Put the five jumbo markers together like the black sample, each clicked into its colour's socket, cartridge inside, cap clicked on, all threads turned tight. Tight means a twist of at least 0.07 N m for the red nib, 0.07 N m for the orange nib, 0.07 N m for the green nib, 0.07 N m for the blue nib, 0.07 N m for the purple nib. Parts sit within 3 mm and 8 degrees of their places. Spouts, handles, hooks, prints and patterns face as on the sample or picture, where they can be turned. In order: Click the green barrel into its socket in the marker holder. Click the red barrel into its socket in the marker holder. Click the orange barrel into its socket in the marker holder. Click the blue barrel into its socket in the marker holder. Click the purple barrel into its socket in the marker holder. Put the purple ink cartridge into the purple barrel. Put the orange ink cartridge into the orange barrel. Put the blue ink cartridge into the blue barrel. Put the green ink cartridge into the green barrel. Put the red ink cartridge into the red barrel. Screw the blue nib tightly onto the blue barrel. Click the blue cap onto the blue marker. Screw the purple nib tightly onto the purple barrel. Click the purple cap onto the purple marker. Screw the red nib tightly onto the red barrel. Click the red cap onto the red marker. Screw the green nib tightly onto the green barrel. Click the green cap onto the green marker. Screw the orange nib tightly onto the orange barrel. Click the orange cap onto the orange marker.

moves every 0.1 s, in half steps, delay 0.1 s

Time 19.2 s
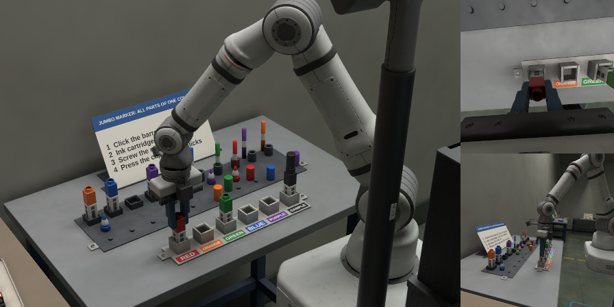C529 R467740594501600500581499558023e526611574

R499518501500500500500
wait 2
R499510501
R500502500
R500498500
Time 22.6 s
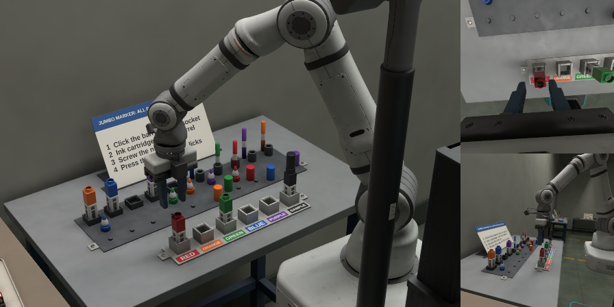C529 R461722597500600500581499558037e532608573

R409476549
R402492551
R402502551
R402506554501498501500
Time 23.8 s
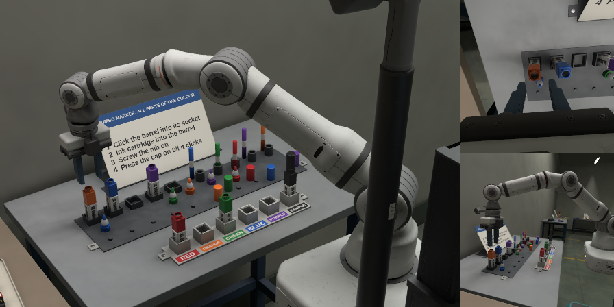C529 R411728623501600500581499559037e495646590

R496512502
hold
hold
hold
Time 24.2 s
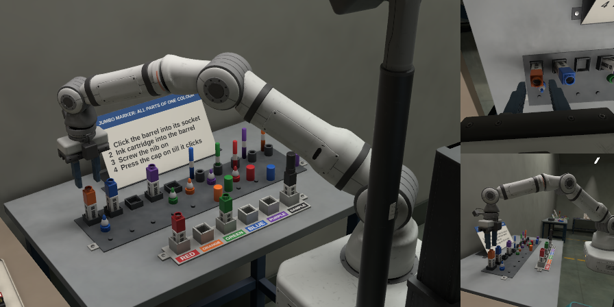C529 R411730624501600501581499559037e494647590

R500512500
R500528500
R501542499
R500544500
R501536499
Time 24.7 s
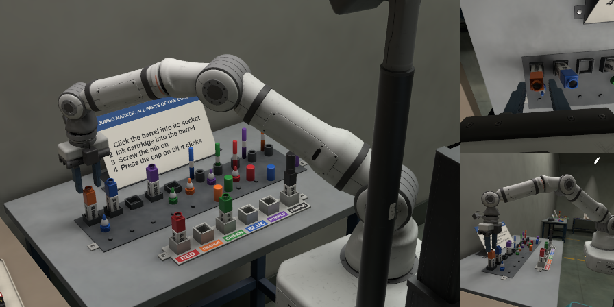C529 R411736624501600501581499559037e493650591

R500524500
R500512500
hold
hold
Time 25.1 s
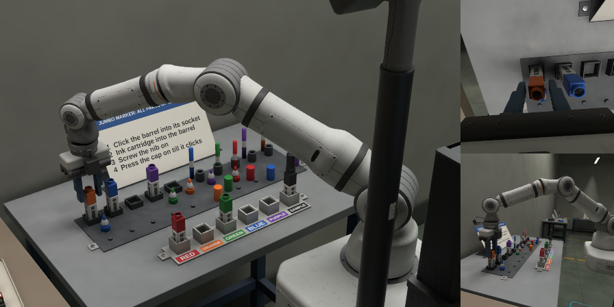C529 R411740624501600501581499559037e492651591

R500498500500500500463
hold
hold
hold
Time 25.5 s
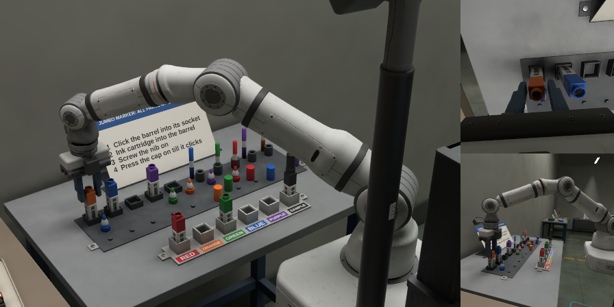C529 R411740624501600501581499559025e492651591

hold
hold
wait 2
R501472499
R501442499
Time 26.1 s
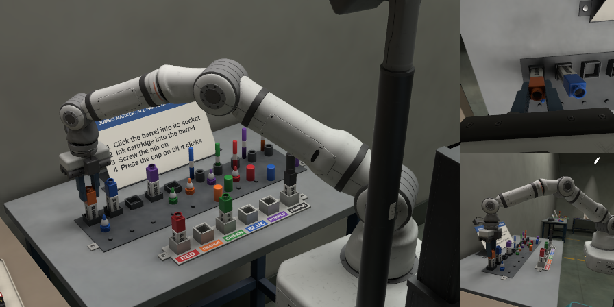C529 R411739624501600500581499559023e493650591

R507408498
R515394495
R535388489
R556398483
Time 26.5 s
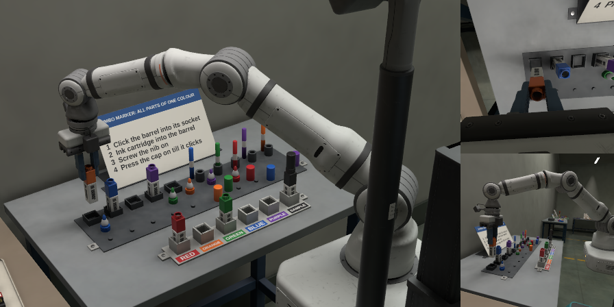C529 R412722623500600501581499559023e496644590

R582430475
R602464471
R613496468
R613512468
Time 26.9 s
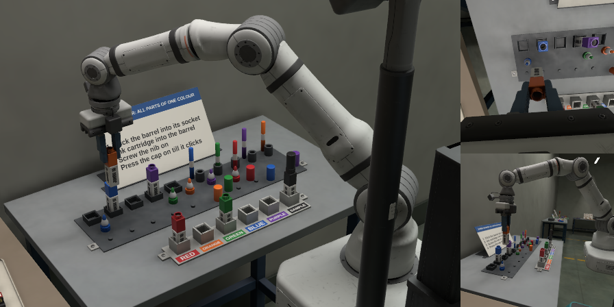C529 R429710618500600501581499559023e510626585

R615524467
R613528465
R615530467499502499500
R612534467
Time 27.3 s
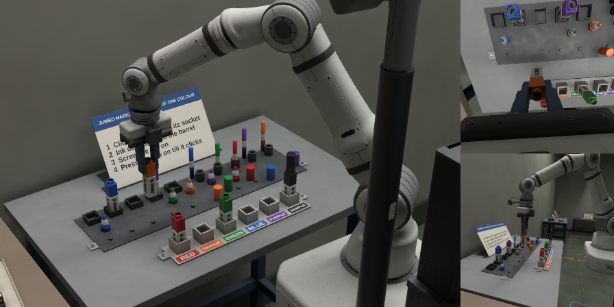C529 R452715611500600501581500559023e526612579

R609540470
R603544470
R585544475
R561542480
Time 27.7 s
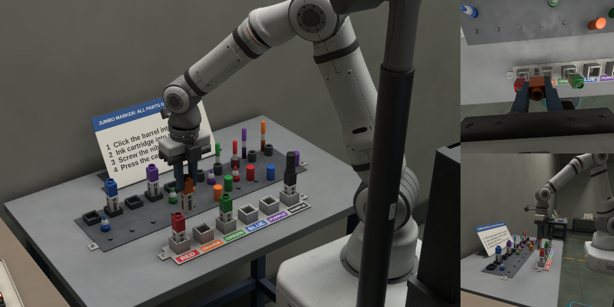C529 R475724605500600500581500558023e540605575

R534536490
R517528496
R506514500
hold
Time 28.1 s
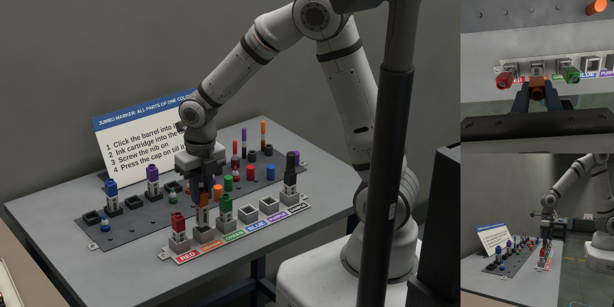C529 R480729603501600500581499558023e540605575

hold
R500514500
R500528500
R500536500
R500532500
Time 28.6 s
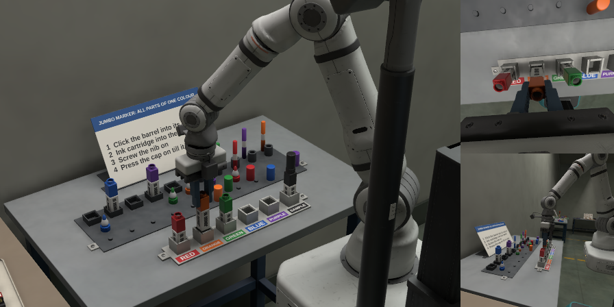C529 R480733603501600500581499558023e537606576

R500526500
R500524500
R500520500
R500520500
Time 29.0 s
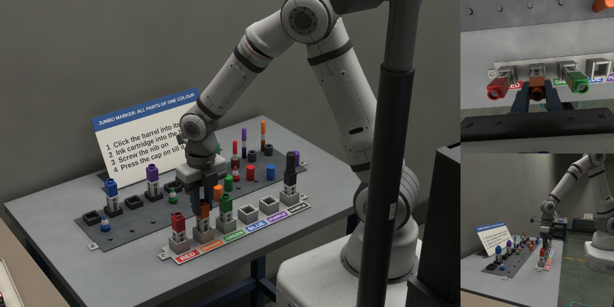C529 R480738603501600500581499558023e534608578

R500516500
R500514500
R500514500
R500518500
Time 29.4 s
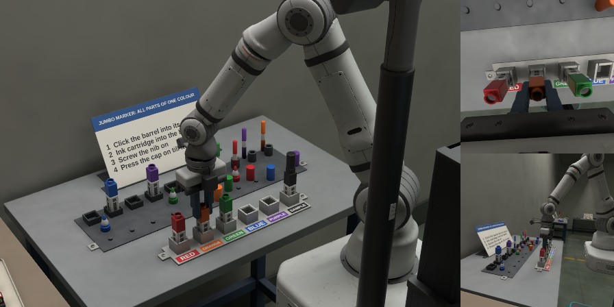C529 R480739603501600500581499558023e533608578

hold
hold
R500510500
R500502500
R500500500
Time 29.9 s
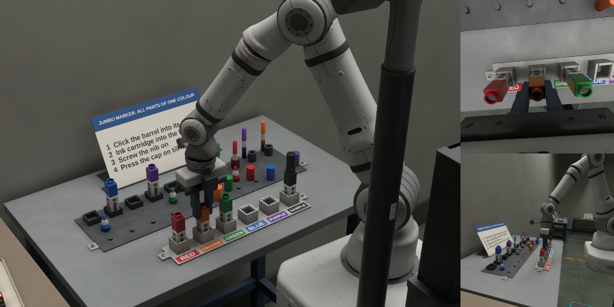C529 R480739603501600500581499558023e533608578

R500498500
hold
hold
hold
R500498500500500500514
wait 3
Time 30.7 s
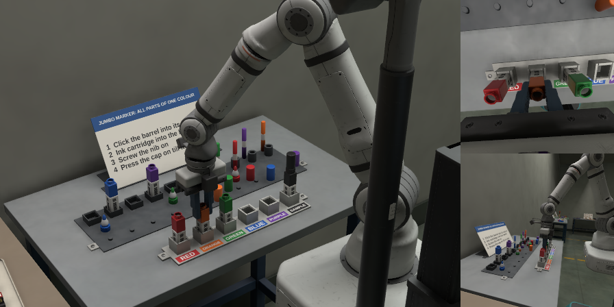C529 R480739603501600500581499558030e533608578

hold
hold
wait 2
R500474500
R499448501
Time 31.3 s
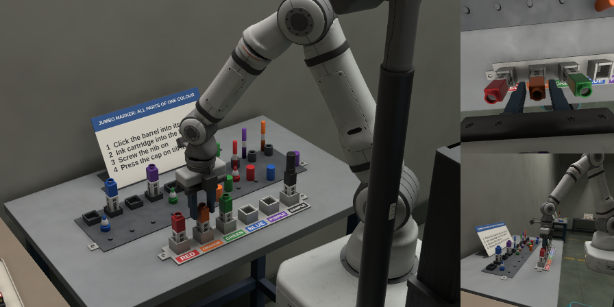C529 R480738603501600500581499558037e534608578

R488418508
R471412514
R442424528
R421448539
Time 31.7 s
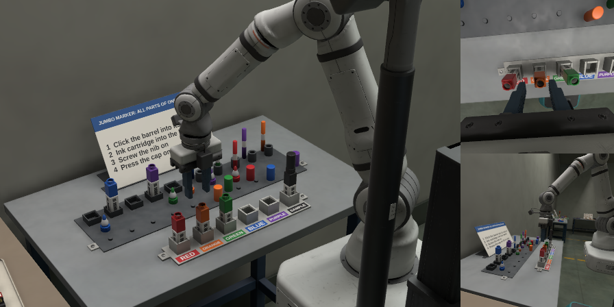C529 R476723605501600500581499558037e540605575

R407476548
R402494551
R400504550
R399506551
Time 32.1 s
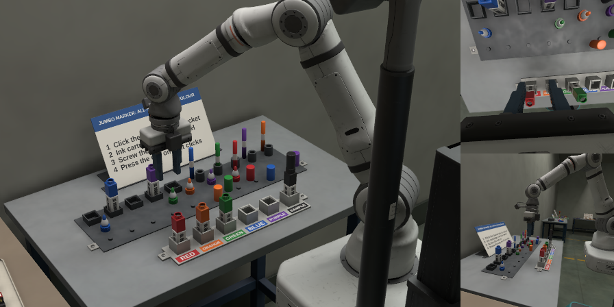C529 R455719616501600500581499558037e527612581

R400510550
R400512550
R402520548
R406526547
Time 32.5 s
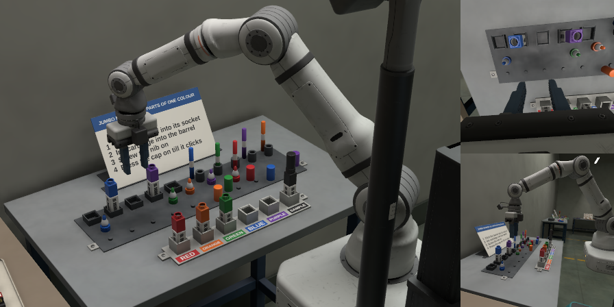C529 R438721625501600500581499558037e516622587

R424534539
R445534528
R470530515
R485522508
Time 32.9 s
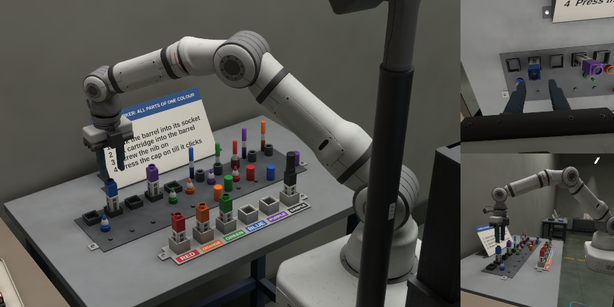C529 R423728632501600500581499558037e502638594

R496512502
R500504500
hold
hold
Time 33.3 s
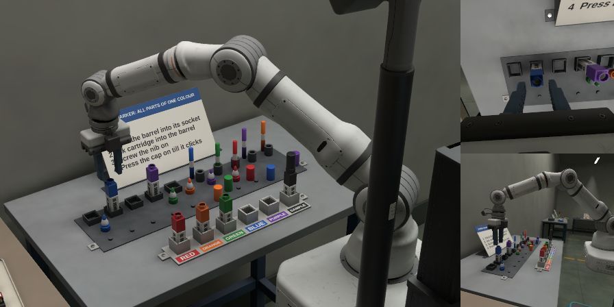C529 R423730632501600500581499558037e501639594

R500514500
R500528500
R501542499
R500542500
R500536500
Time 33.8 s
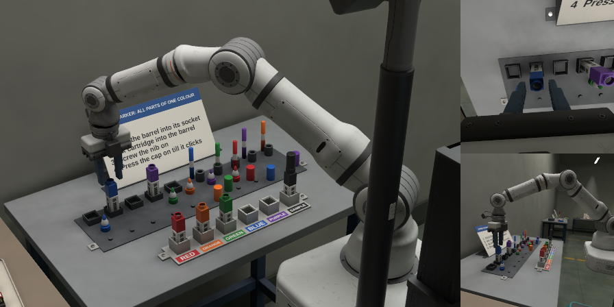C529 R423736632501600500581499558037e500642595

R500526500
hold
R501504499
hold
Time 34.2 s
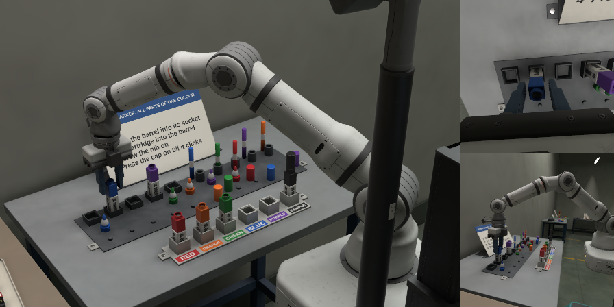C529 R423740632501600500581499558037e499643595

R500500500500500500463
hold
R500498500
hold
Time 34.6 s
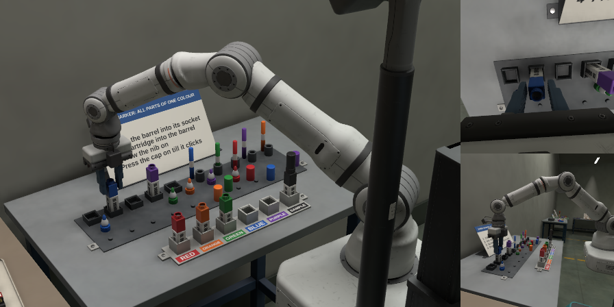C529 R423741632501600500581499558025e499643595

hold
hold
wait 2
R500474500
R504446498
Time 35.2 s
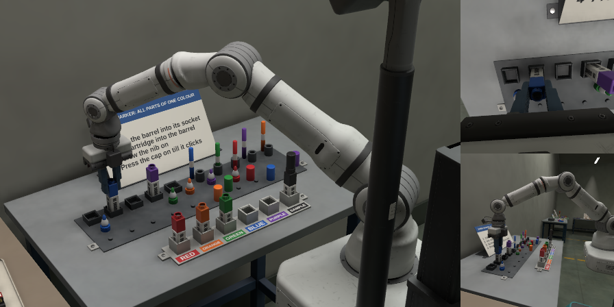C529 R423739632501600500581499558023e499643595

R528426496
R561426493
R587436491
R603448488
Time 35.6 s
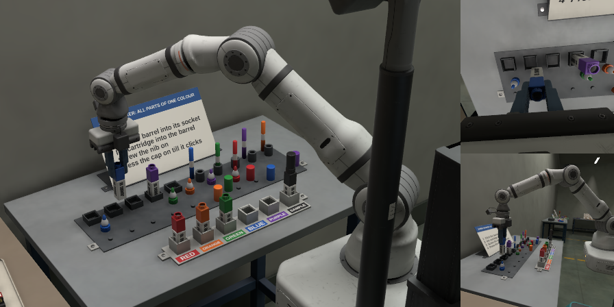C529 R433725631500600500581500558023e509630592

R610462487
R611468488
R613472487
R613474487
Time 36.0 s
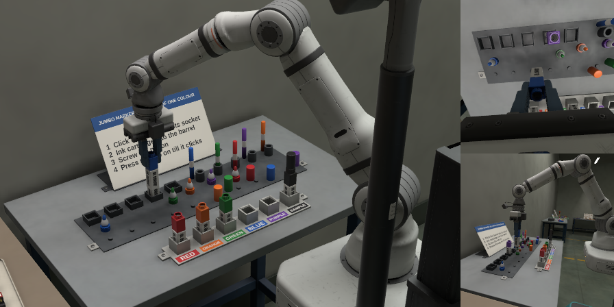C529 R452719629500600500581500558023e521618588

R613476487
R614476488
R614478488
R614482488
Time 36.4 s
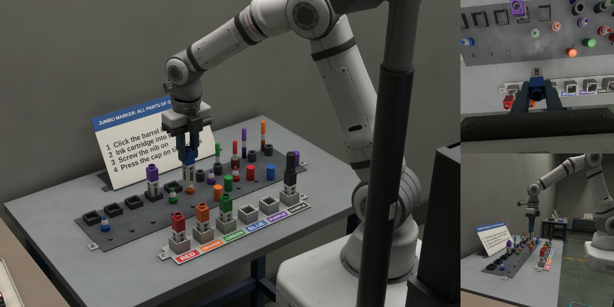C529 R477714626500600500581500558023e543605581

R614494488
R611508488
R601534490
R585558491
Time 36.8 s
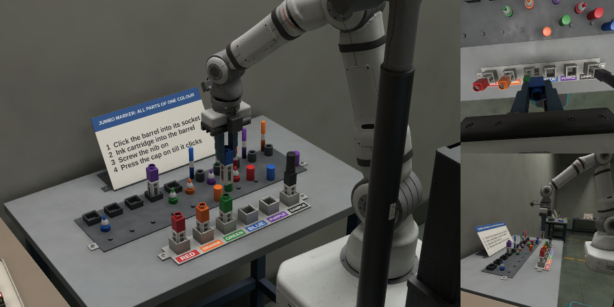C529 R497714624500600500581500558023e554601576

R555570493
R530564497
R511548500
R503532500
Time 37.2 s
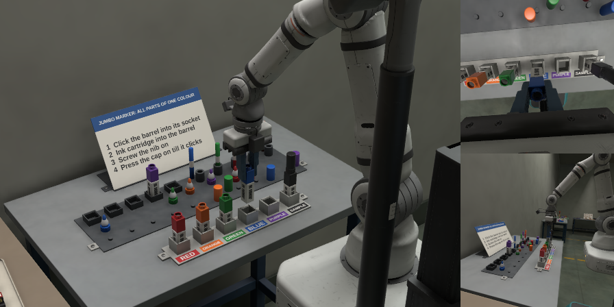C529 R507728623501600500581499558023e554601578

R500516500
hold
hold
R500498500
hold
